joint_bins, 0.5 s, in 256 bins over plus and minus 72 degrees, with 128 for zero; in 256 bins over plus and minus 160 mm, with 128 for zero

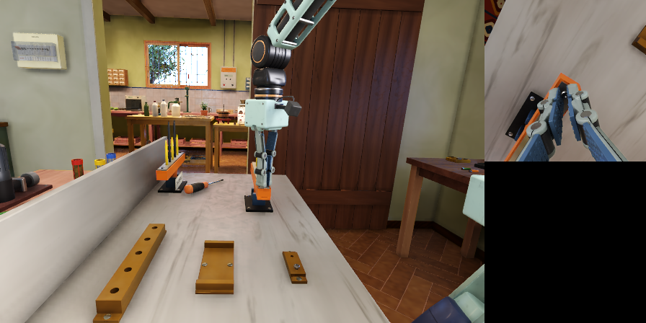R joints -11 38 -44 102 33 53 165, 489 -178 118, 0 1 -100, 53 85 0, 8. Torso joints 346. Base. Camera 457 424 293, 14 -97 -22, -99 -15 3

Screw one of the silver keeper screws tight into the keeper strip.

128 128 128 128 128 128 128 43 128 128 128 128
